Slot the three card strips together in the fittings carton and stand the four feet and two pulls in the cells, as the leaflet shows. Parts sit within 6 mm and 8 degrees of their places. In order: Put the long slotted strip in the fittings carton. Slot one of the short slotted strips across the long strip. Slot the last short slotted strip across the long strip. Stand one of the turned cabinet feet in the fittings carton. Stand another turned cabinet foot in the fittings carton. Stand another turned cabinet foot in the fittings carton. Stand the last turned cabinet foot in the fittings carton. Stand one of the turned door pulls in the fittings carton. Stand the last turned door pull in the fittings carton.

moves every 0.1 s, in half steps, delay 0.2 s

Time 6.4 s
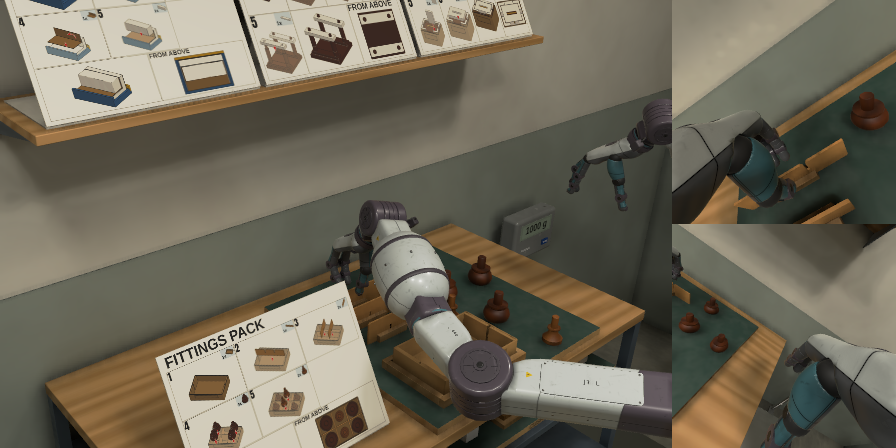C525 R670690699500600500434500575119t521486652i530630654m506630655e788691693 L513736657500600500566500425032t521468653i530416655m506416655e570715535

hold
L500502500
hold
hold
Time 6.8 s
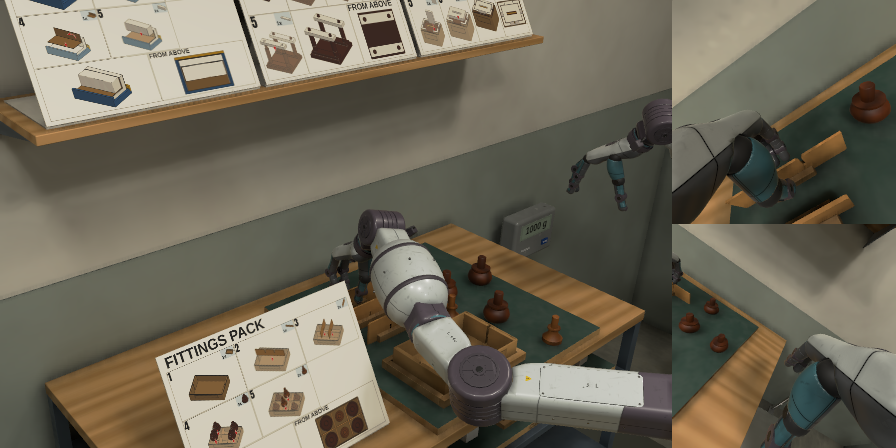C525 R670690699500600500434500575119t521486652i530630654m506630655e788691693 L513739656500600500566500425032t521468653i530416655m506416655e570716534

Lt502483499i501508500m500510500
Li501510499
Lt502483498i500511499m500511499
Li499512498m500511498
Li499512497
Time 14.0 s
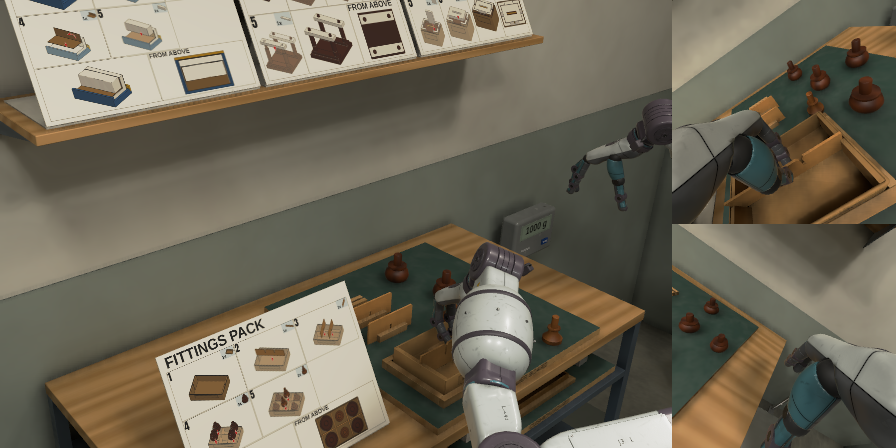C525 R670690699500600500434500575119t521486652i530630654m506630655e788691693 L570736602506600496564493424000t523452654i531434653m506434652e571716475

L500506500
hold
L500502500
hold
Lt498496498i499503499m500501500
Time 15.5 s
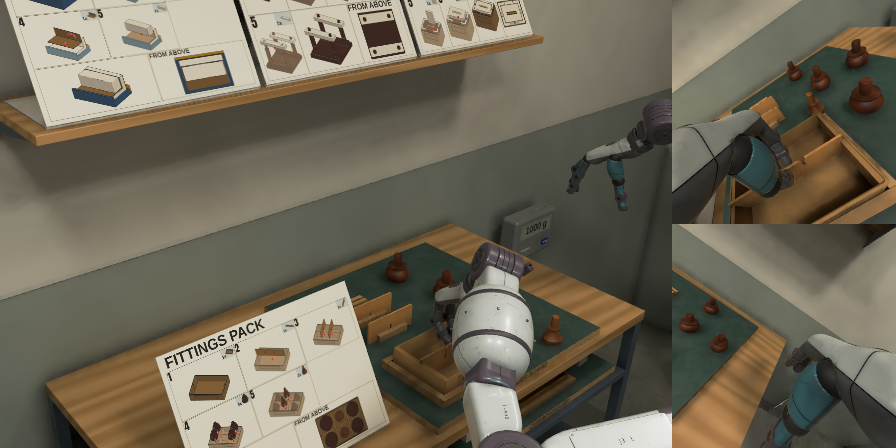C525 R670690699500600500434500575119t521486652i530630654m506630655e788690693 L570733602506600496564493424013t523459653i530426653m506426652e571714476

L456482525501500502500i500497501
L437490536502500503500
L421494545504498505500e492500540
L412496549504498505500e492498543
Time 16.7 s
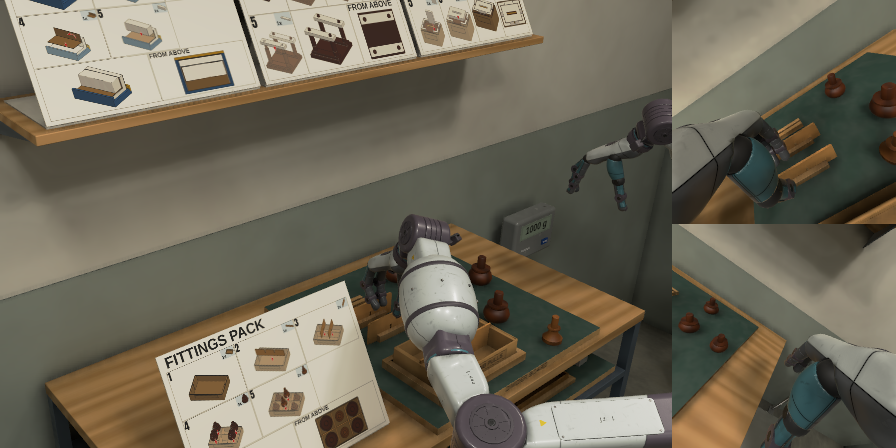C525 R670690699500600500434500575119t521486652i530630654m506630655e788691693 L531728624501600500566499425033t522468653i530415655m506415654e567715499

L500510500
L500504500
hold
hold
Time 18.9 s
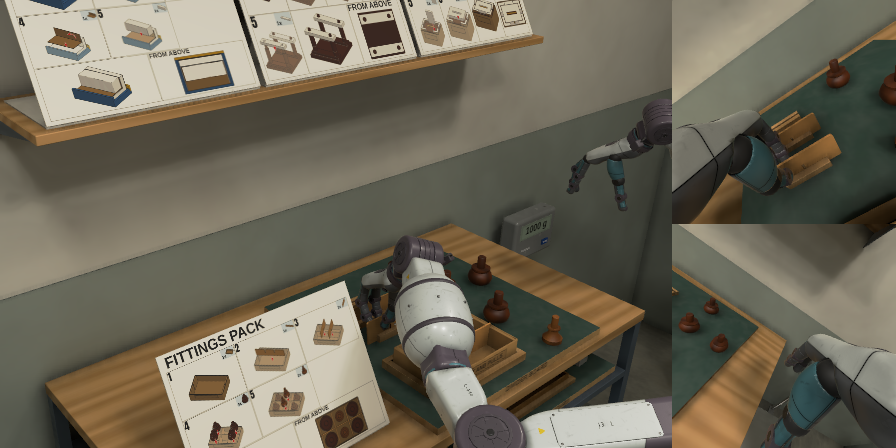C525 R670690699500600500434500575119t521486652i530630654m506630655e788691693 L530740625500600501566501425001t523451653i530430654m506430654e568720497

Lt500487495i499512496m500512495
Lt501482493i499514495m501512494
Lt501477491i499516493m501511493
Lt502472489i500516492m501510493
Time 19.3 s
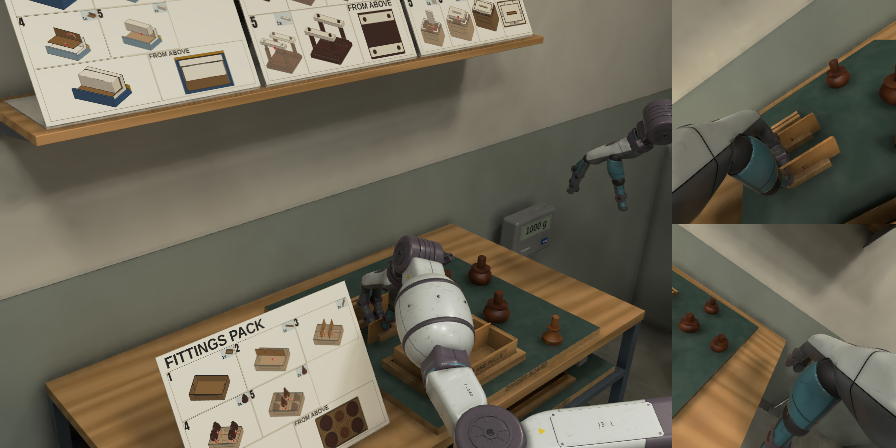C525 R670690699500600500434500575119t521486652i530630654m506630655e788691693 L530740625500600501566501425000t523454653i530435653m505435653e568720497

hold
L500498500
L500488500
L500476500
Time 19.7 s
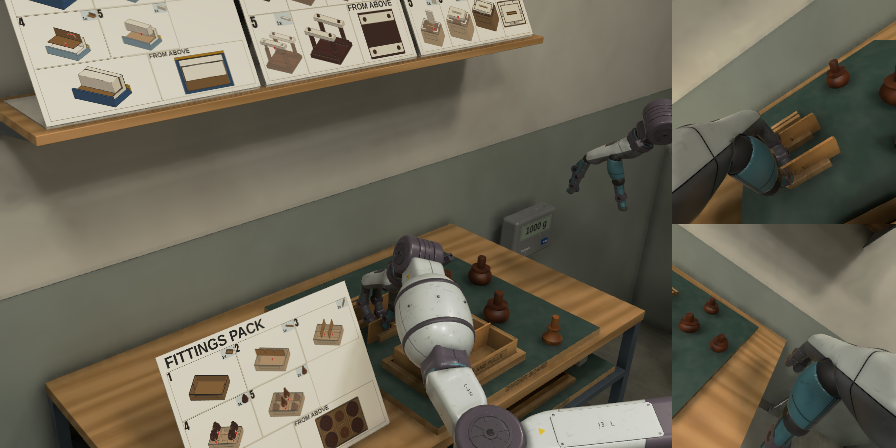C525 R670690699500600500434500575119t521486652i530630654m506630655e788691693 L530740625500600501566501425000t523453653i532435653m505434653e568720497

L500464500501504502500e498482504
L502458499500510500500e498480504
L506452498500518500500e498480501
L512454496500528500500
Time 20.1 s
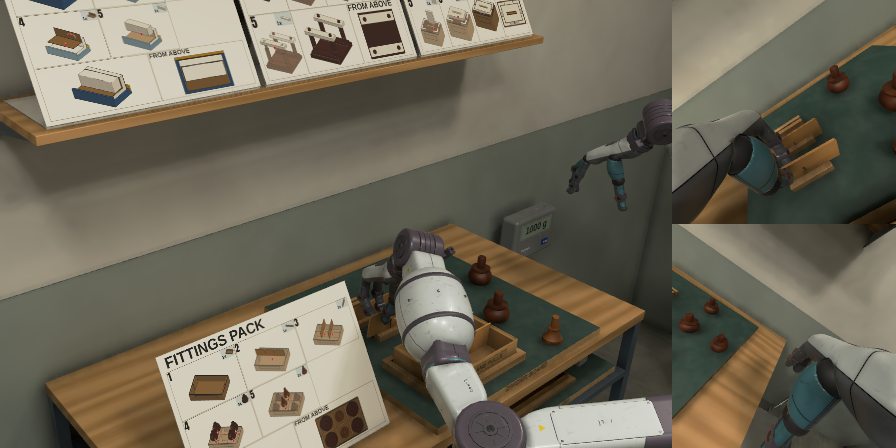C525 R670690699500600500434500575119t521486652i530630654m506630655e788691693 L530734625499600501565502424000t522454653i532435653m506435651e568718497

L520456493500534500500
L527460493500538500500
L533464491500540500500
R500500500 L537470490500540500500
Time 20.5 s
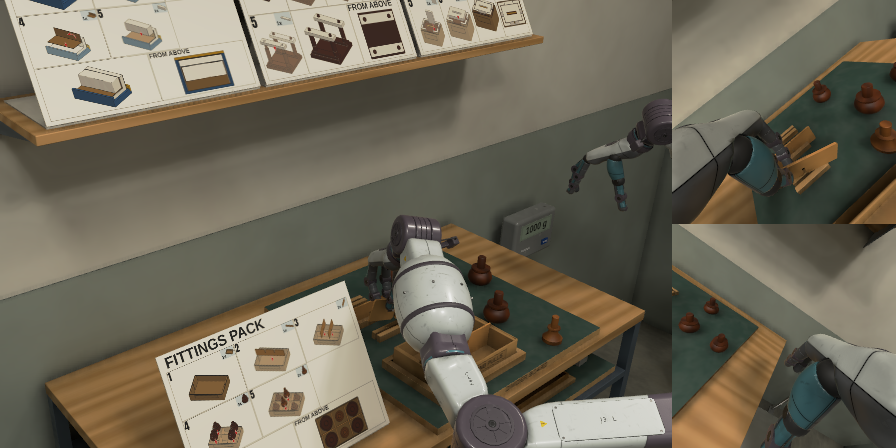C525 R670690699500600500434500575119t521486652i530630654m506630655e788691693 L534724624499600501545502410000t522454653i532435653m506436651e567714497

L539476489499540498500
L540482490499540498500
L540484490499540498500e500496497
L542488489499540498500
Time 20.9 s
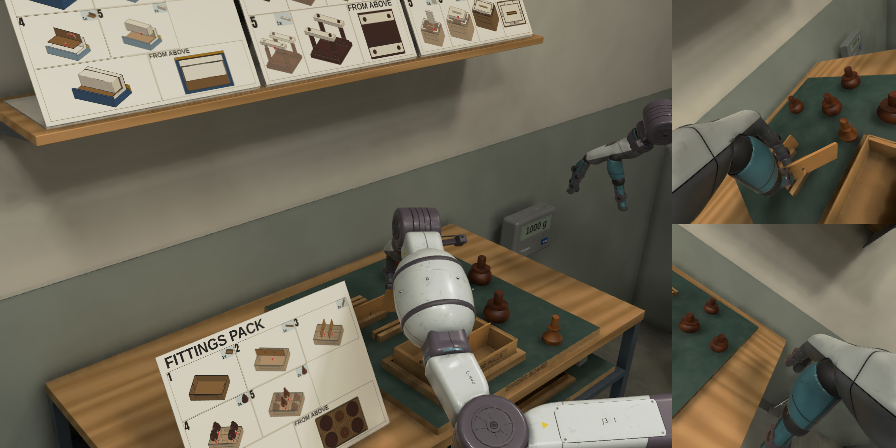C525 R670690699500600500434500575119t521486652i530630654m506630655e788691693 L541718622499600501521502402000t522454653i532435653m506436651e567714496

L542488489499540498500
L543492488499542498500
L543492488499542498500
L542494489499540498500
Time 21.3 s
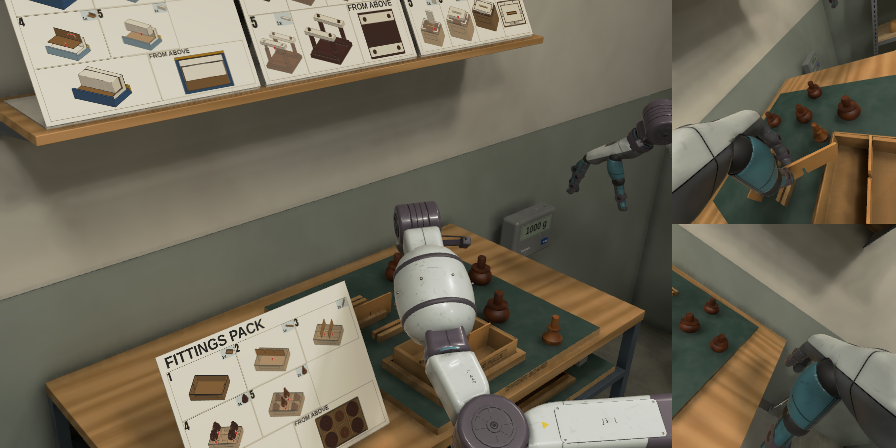C525 R670690699500600500434500575119t521486652i530630654m506630655e788690693 L551715619499600501488501401000t522454653i532435653m506436651e567714497

L545496490499540498500
L545498490499540498500
L546500489499540498500e499502513
L546502489499540498500e499502513
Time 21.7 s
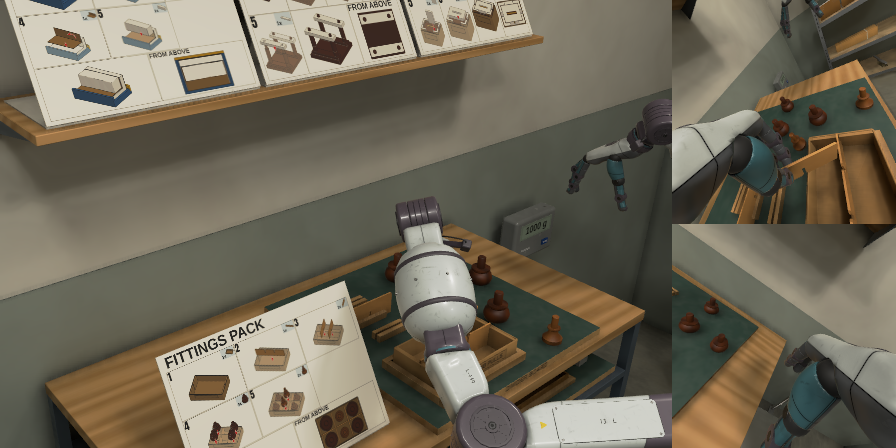C525 R670690699500600500434500575119t521486652i530630654m506630655e788690693 L559714617499600502463501407000t522454653i532435653m506436651e567715498

L546510489499540498500e499506513
L545518490499538498500
L534526492497532500500
L522528496497526500500
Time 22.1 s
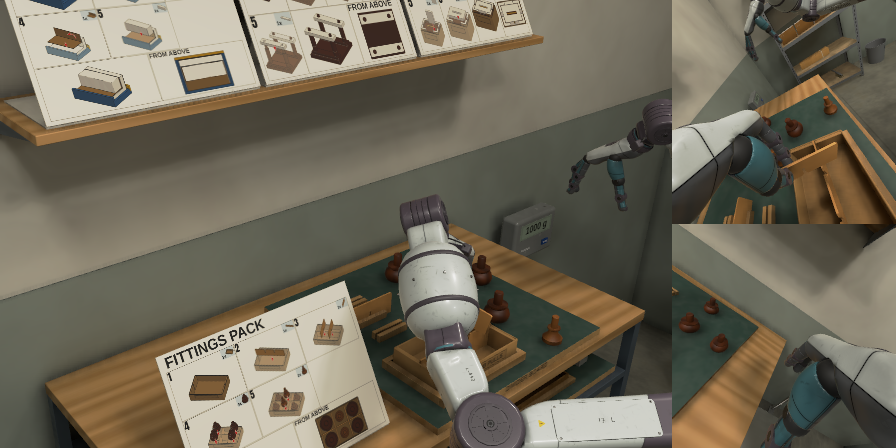C525 R670690699500600500434500575119t521486652i530630654m506630655e788691693 L568715615499600502438501421000t522454653i532435653m506436651e567716501

L510526497498518497500
L504516499499510498500
hold
L500502500499502498500
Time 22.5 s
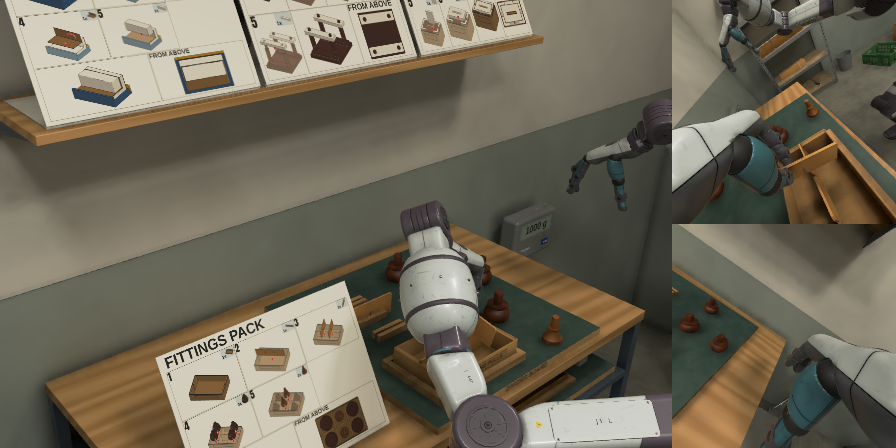C525 R670690699500600500434500575119t521486652i530630654m506630655e788691693 L572720614500600501426501433000t522454653i532435653m506436651e567719503

L500502500
L500502500
hold
hold
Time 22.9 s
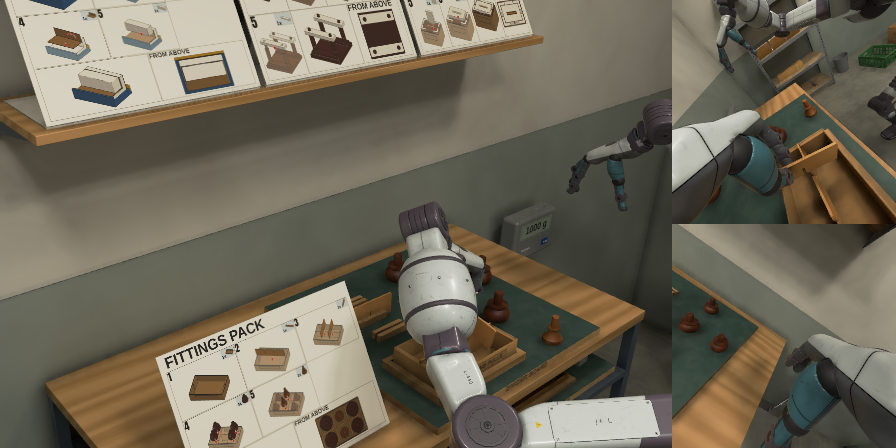C525 R670690699500600500434500575119t521486652i530630654m506630655e788691693 L572721614501600501425501434000t522454653i532435653m506436651e567719503

hold
L500502500494500499500
L500502503489502498500
L501504504487502499500
L502504506487502499500
L502504503486502498500
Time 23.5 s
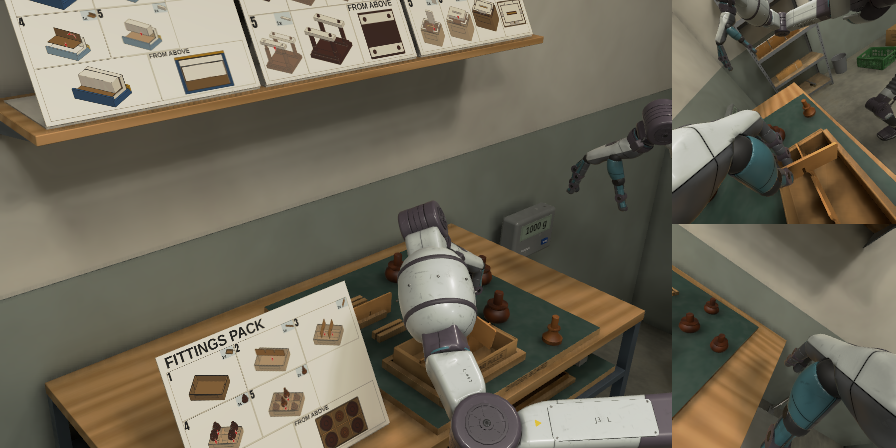C525 R670690699500600500434500575119t521486652i530630654m506630655e788691693 L572721614501600497425499434000t522454653i532435653m506436651e567719505

L501504502488502497500
L501514502
L500520500498500501500
L502518496
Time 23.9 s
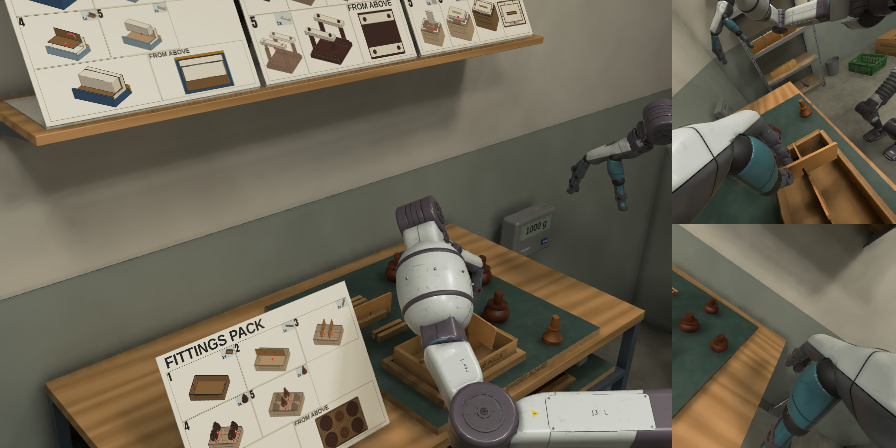C525 R670690699500600500434500575119t521486652i530630654m506630655e788691693 L573723614503599487424494436000t522454653i532435653m506436651e567718511

L504510495
L502510499495500496500
L500514503492500493500
L496518505491500492500
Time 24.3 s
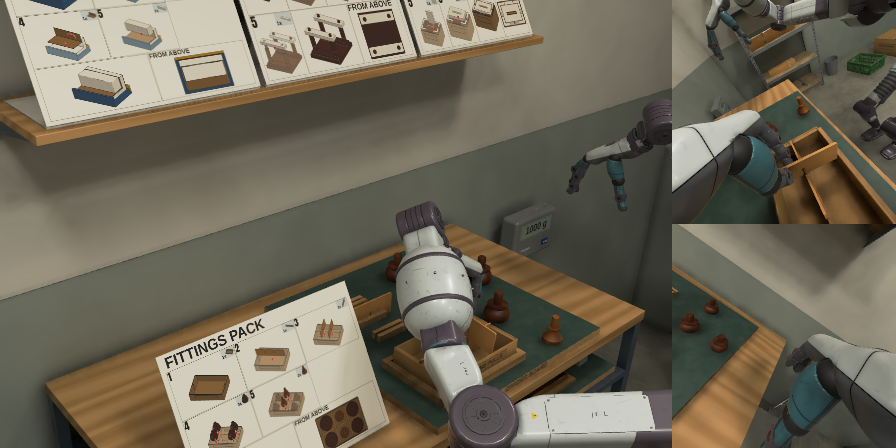C525 R669690699500600500434500575119t521486652i530630654m506630655e788691693 L573726614502599487424493436000t522454653i532435653m506436651e567719509

L495518504492500493500
L497510502495500496500
hold
hold
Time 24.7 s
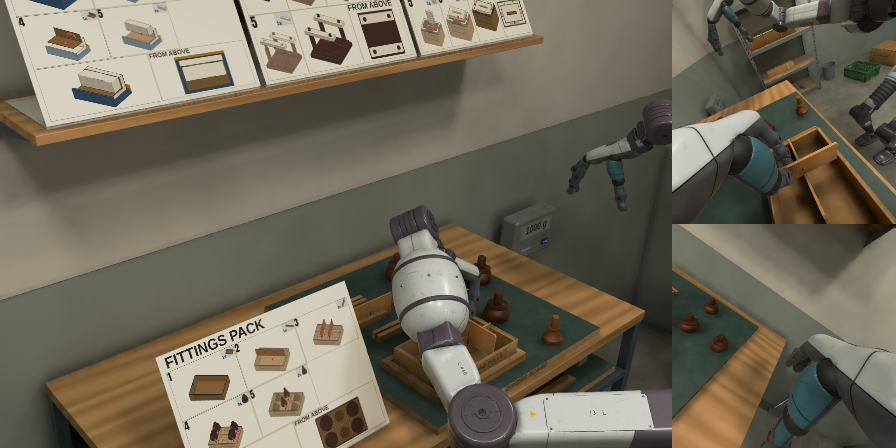C525 R669690699500600500434500575119t521486652i530630654m506630655e788691693 L573729614508598481423494436000t522454653i532435653m506436651e568721513

hold
L498512501
L495524504499500498500e500504497
L497530502
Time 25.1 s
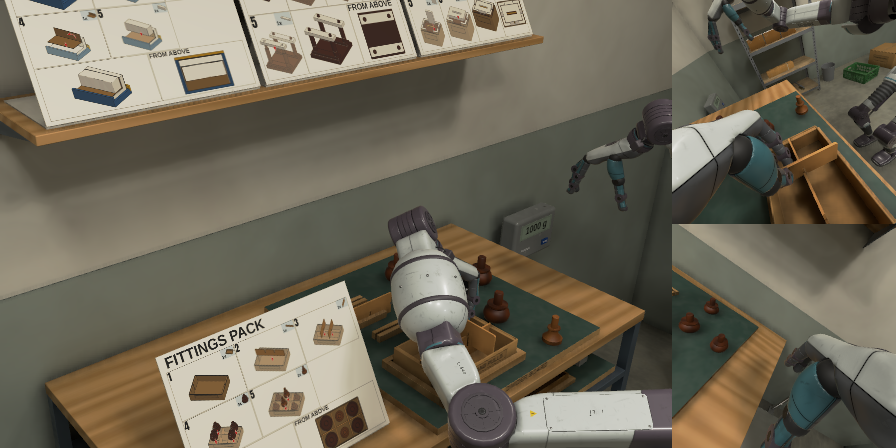C525 R670690699500600500434500575119t521486652i530630654m506630655e788691693 L573729614508598481423494436000t522454653i532435653m506436651e568721513

L500530503499500498500
L500528500
L500524500
L500516500
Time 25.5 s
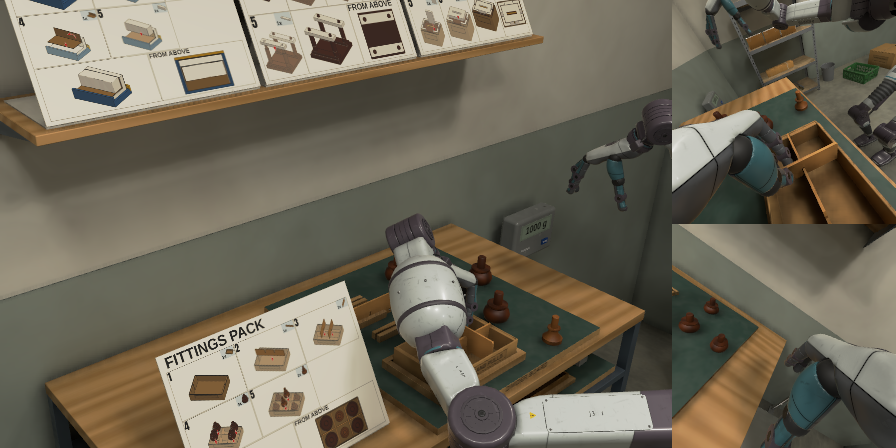C525 R669690699500600500434500575119t521486652i530630654m506630655e788691693 L572735615509598480423494436000t522454653i532435653m506436651e568722512

L500510500
hold
hold
Lt499495498i499502499m500499501
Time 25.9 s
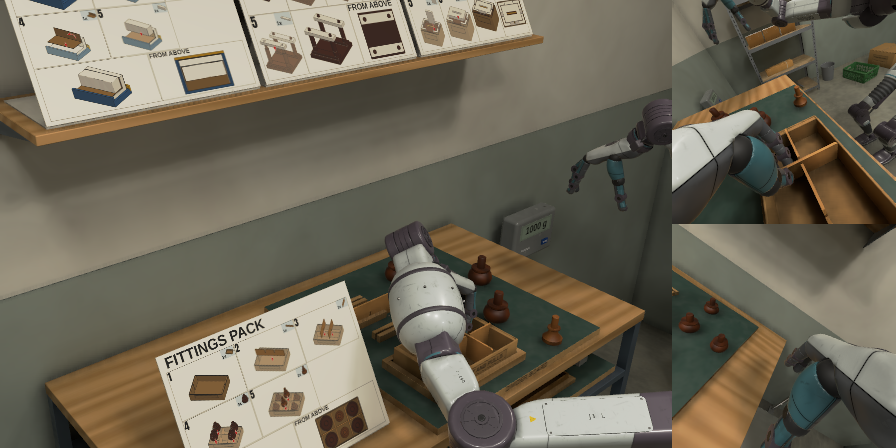C525 R670690699500600500434500575119t521486652i530630654m506630655e788691693 L572739615509598480423494436000t522454653i532435653m506436651e568724512

L500500500500498500500t500498500i499501500m500500501
Lt500499500i501500500m500500499
L500498500500500500500t500499500i501500500m500500499
L500490500t500500499
L500480500i500499500m500499500
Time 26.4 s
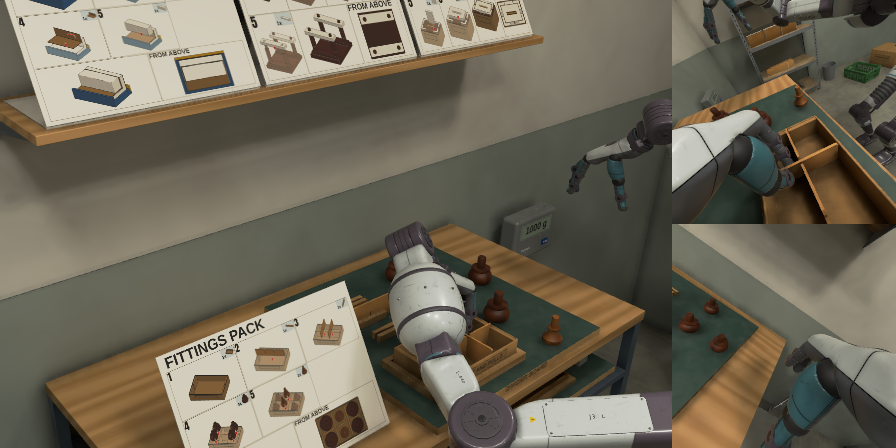C525 R670690699500600500434500575119t521486652i530630654m506630655e788691693 L572738615509598480424494436002t522456654i533434653m505434652e568724511

L500464500t500502499i500497499m500497500
L498454501t500507499i500491500m500491501
L492458503501494502500t500510500i499486501m500488502
L483474507500486503500t499510500i498485502m500486502e497480500
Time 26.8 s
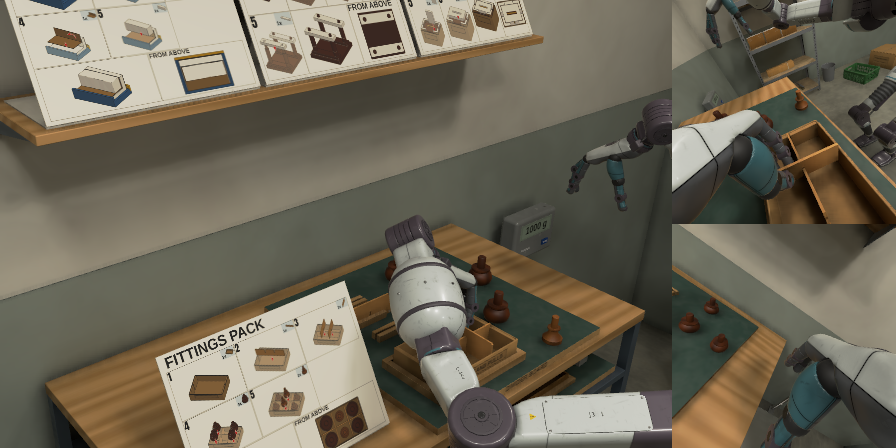C525 R669690699500600500434500575119t521486652i530630654m506630655e788691693 L572733615509598480424494436005t522457653i533432652m505432652e568723512

L469486512500478503500i498491501e498484491
L460492517502470503500m500495501e497484492
L454496519504466505500
L453494517503464508500
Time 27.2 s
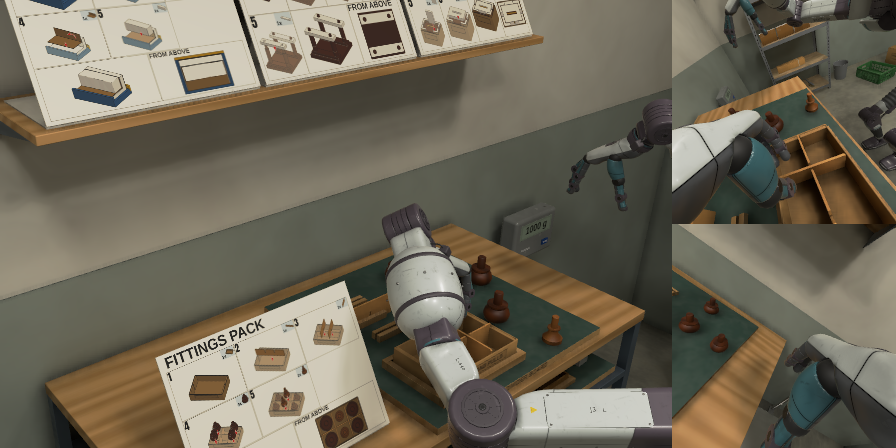C525 R670690699500600500434500575119t521486652i530630654m506630655e788691693 L567728617510598482434493425032t521468653i530416654m505416654e567718512

L454496519503462508500
L456498518503462508500
L457498516505462506500
L459498518505462506500
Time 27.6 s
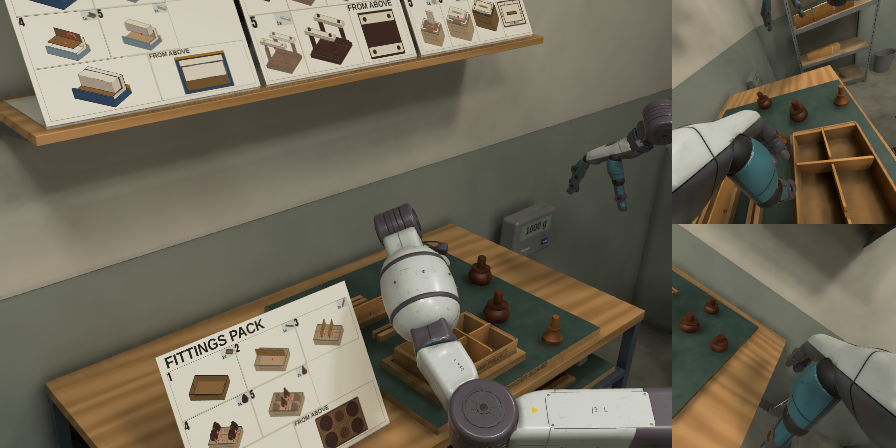C525 R670690699500600500434500575119t521486652i530630654m506630655e788691693 L558727621510598485454492412032t521469653i530416654m505416654e567717511

L460500517503464508500
L460500517503464508500
L460500517503462508500
L460500517505462506500e498488487
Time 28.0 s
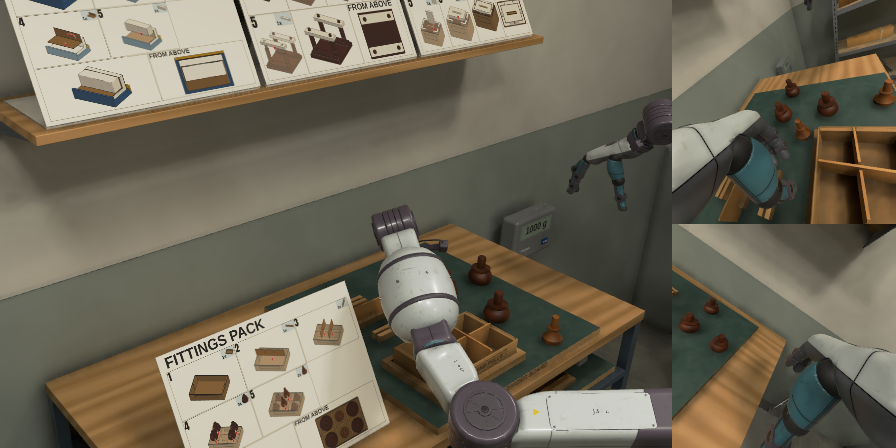C525 R670690699500600500434500575119t521486652i530630654m506630655e788691693 L548727625509599490482492402032t521469653i530416654m505416654e567716508

L462502516505462506500
L461500514503462508500
L460500517503462508500
L460500520503464508500
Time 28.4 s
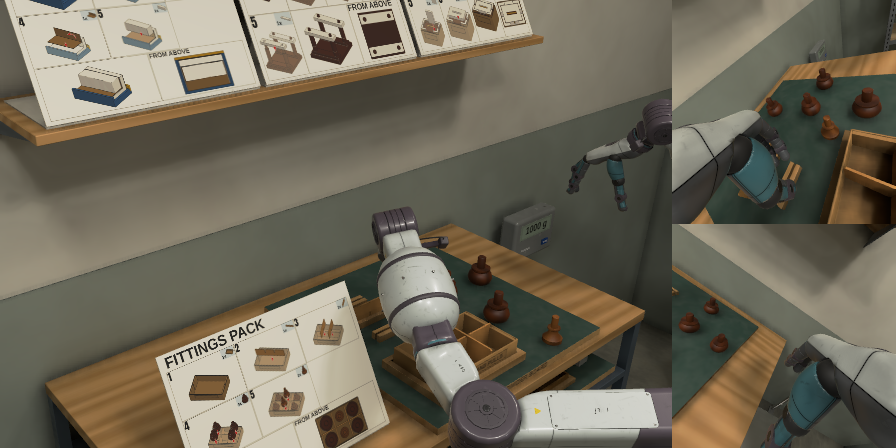C525 R670690699500600500434500575119t521486652i530630654m506630655e788691693 L541727628508599494506493400032t521469653i530416654m505416654e567714506

L460504520503464508500
L459504518503462508500
L457504519503462508500
L457502519503462508500
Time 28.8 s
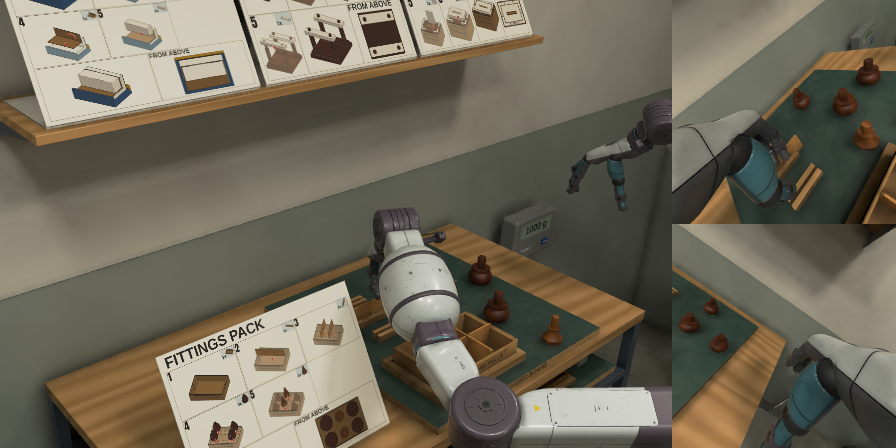C525 R670690699500600500434500575119t521486652i530630654m506630655e788691693 L532727632505600497533496406032t521469653i530416654m505416654e567713507

L457504519502464506500
L457506519502468506500
L466510518502474506500e501494514
L474514512502478506500
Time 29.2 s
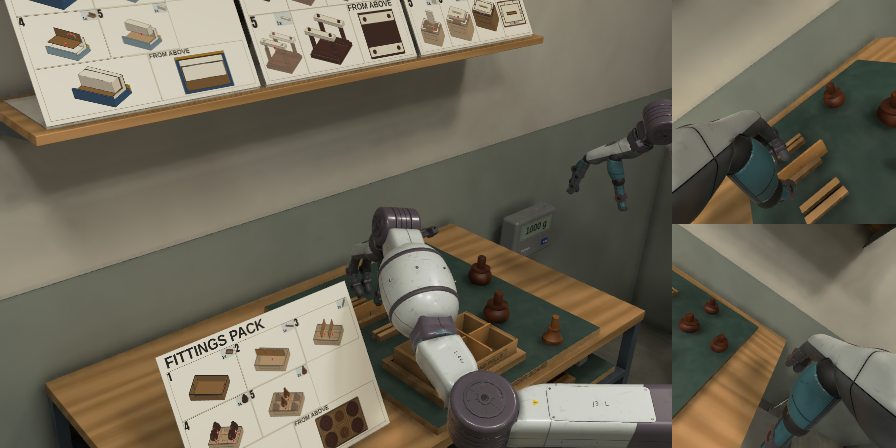C525 R670690699500600500434500575119t521486652i530630654m506630655e788691693 L523727636502600500556499417032t521469653i530416654m505416654e567713511

L486516505
L497516502501496502500
L498512501
hold
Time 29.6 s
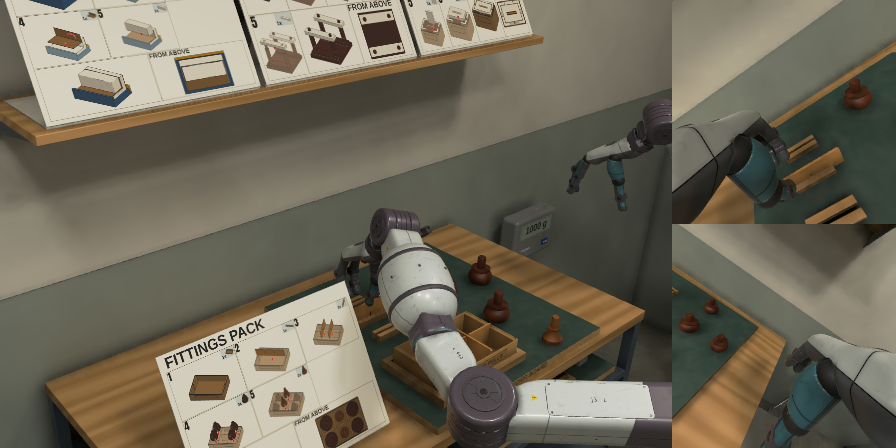C525 R670690699500600500434500575119t521486652i530630654m506630655e788691693 L518730638500600501566501425032t521469653i530416654m505416654e567713513

L500502500
hold
hold
hold
L500512500
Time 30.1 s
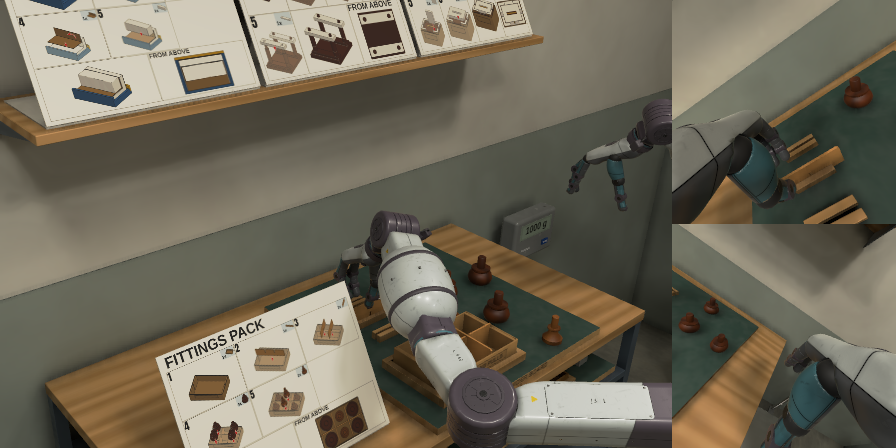C525 R670690699500600500434500575119t521486652i530630654m506630655e788691693 L518731638499600501566501425032t521469653i530416654m505416654e567713513

L500524497498500501500
L500534497
L500534500
L500528500499500498500
L500516500
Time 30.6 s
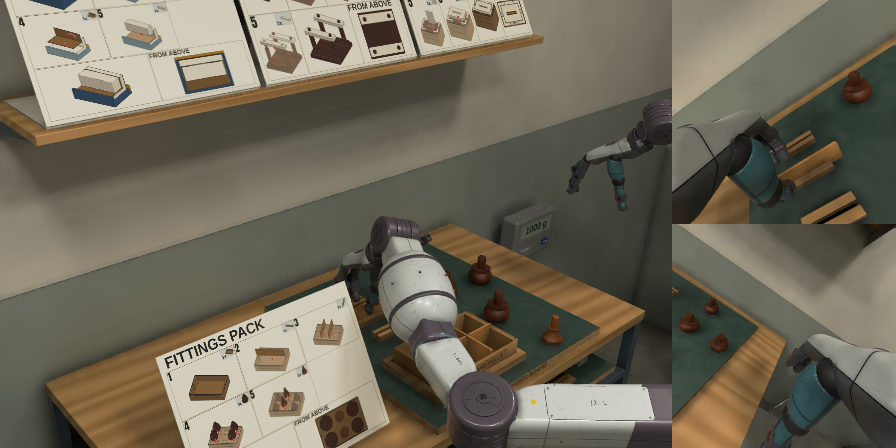C525 R670690699500600500434500575119t521486652i530630654m506630655e788691693 L518735638499600501566501425032t521469653i530416654m505416654e567715512

L500506500
hold
hold
Lt501492500i500508500m500508500
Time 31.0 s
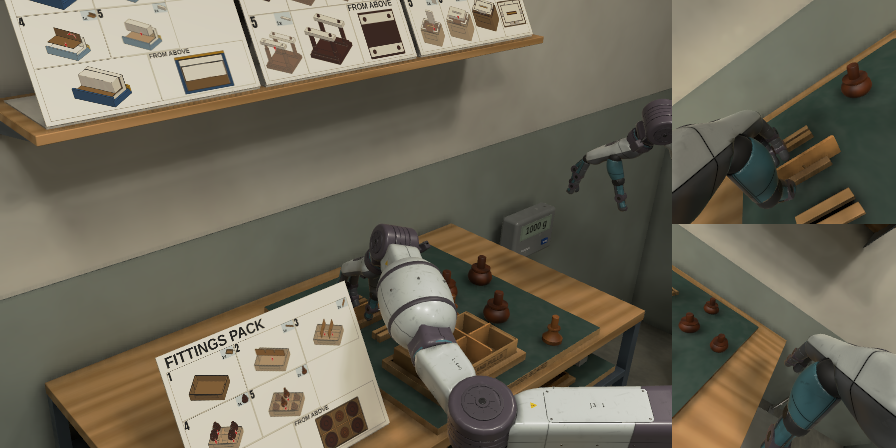C525 R670690699500600500434500575119t521486652i530630654m506630655e788691693 L518739638500600500566500425032t521469653i530416654m505416654e567717512

Lt501485500m500510501
Lt502485500i500509500m500510500
Lt502486499i500510499m501512498
Li499511498
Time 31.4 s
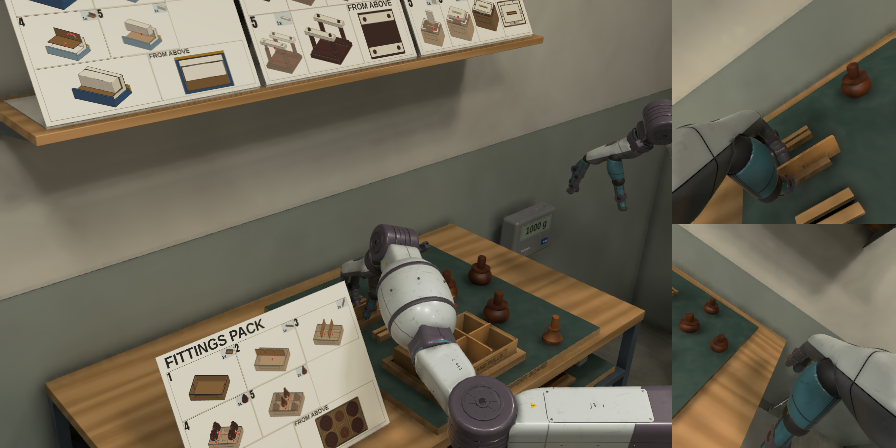C525 R670690699500600500434500575119t521486652i530630654m506630655e788691693 L518740638500600500566500425015t522458653i530423654m505424655e567717512

Li499510497
Lt500493498i499512496m500507497
Lt500488496i500514495m500509495
Lt500484494i500514495m500511494
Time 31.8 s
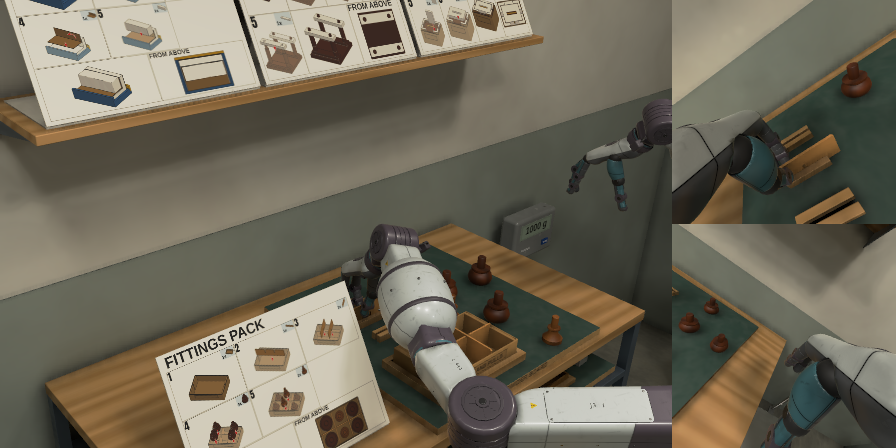C525 R670690699500600500434500575119t521486652i530630654m506630655e788691693 L518739638500600500566500425000t523453654i530433653m506432654e567717512

Lt500481492i499516493m501511493
Lt500478491i499516492m501511493
Lt501473488i499516492
L500498500
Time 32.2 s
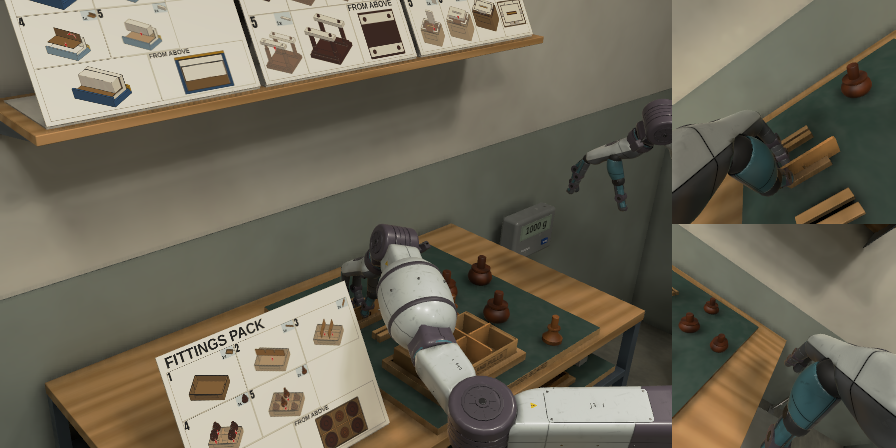C525 R670690699500600500434500575119t521486652i530630654m506630655e788691693 L518739638500600500566500425000t523454653i530435653m506435652e567717512

L500488500
L500476500
L500462500500504500500
L502452499500508500500t498489498i500505498m501499502e500478500
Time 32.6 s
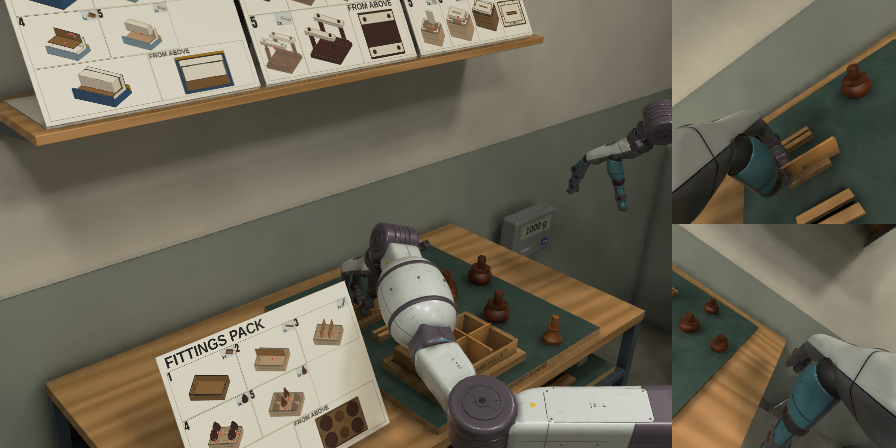C525 R669690699500600500434500575119t521486652i530630654m506630655e788691693 L518737638500600500566500425000t523453653i530435653m505435652e567716513

L508448494500518500500t498485496i499507496m502498502e500478493
L515448487500528500500t499481495i499510495e499480488
L523454478500536500500t499478493i499514493m502502499
L529458472500538500500t500476492i500516493m500506497
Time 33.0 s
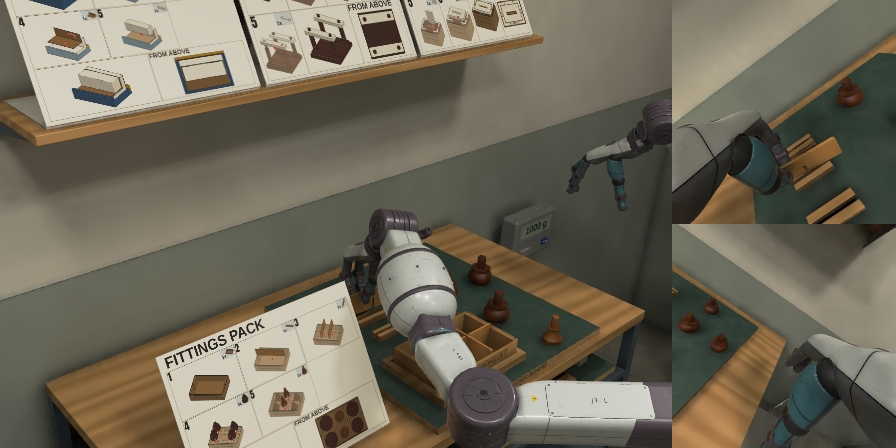C525 R670690699500600500434500575119t521486652i530630654m506630655e788691693 L520727636499600500556500417000t522452653i529433653m507431655e567712512

L534468468500540500500t501475490m499510494
L535472467499540498500
L537480466499540498500t498495497i499506498m499505498
L538482467500540497500t498493494i499510496m500508496
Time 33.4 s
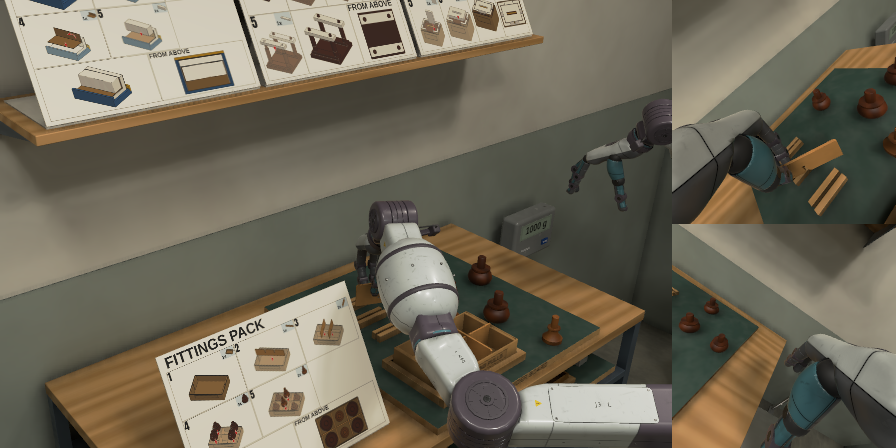C525 R670690699500600500434500575119t521486652i530630654m506630655e788690693 L526720631498600500534501406000t521451654i530433653m506431654e567711508

L538488467500540497500i499513495m500511495
L537488466499540498500t500485491i499514494m501512494e500498480
L537490466499540498500t502477491i499514494m501511495e500496483
L538490467498540497500t502474491i500513494m501509496
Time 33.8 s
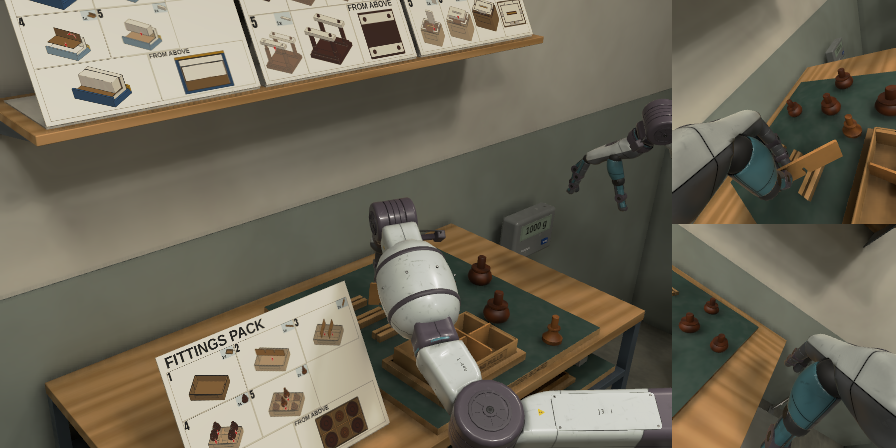C525 R670690699500600500434500575119t521486652i530630654m506630655e788690693 L534717624498600501506501400000t520456652i529437652m506435652e567711503

L538494464498540497500
L538494464499540498500
L538496464499540498500
L540498466498540497500
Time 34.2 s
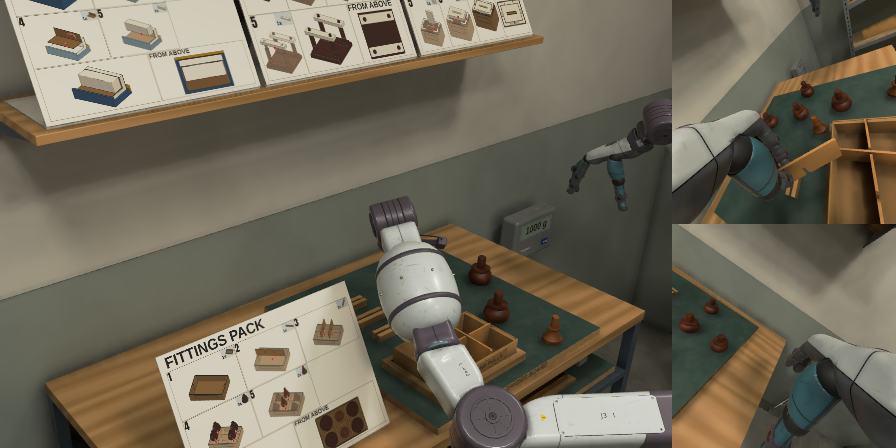C525 R670690699500600500434500575119t521486652i530630654m506630655e788691693 L541715617499600500478500403000t521455652i529437652m506436652e567711499

L541500465498540497500
L542504462499540498500e500502490
L540508460499540498500e501500484
L540516463498538497500e502508489
